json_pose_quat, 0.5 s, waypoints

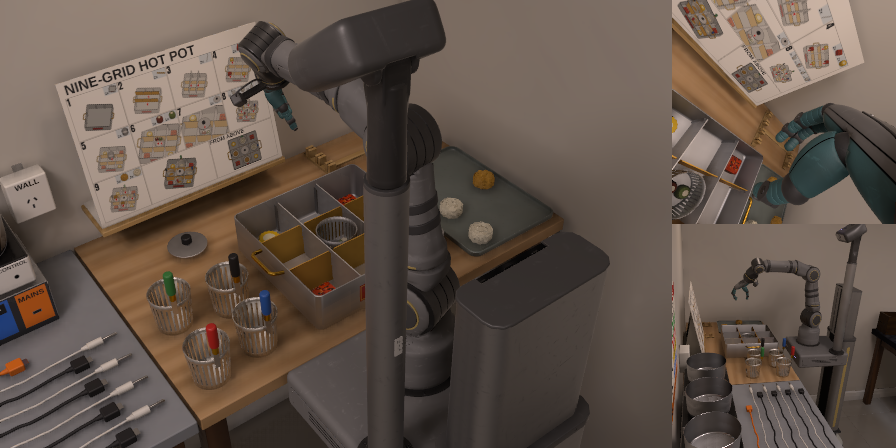R 475 -36 324, -19 -29 -94, 95 -30 -10, 48, tips 13 9 105, 20 69 106, 5 69 105. Base. Camera -649 624 1109, 65 -44 -62, -58 -81 -3
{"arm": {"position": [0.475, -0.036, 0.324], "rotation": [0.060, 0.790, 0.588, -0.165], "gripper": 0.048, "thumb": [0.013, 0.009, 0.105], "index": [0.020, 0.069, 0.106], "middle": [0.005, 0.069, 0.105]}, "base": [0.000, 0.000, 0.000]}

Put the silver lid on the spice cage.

{"arm": {"position": [0.560, 0.056, 0.256], "rotation": [0.017, 0.901, 0.427, -0.080], "gripper": 0.035, "thumb": [0.013, 0.016, 0.105], "index": [0.020, 0.063, 0.106], "middle": [0.005, 0.062, 0.105]}}
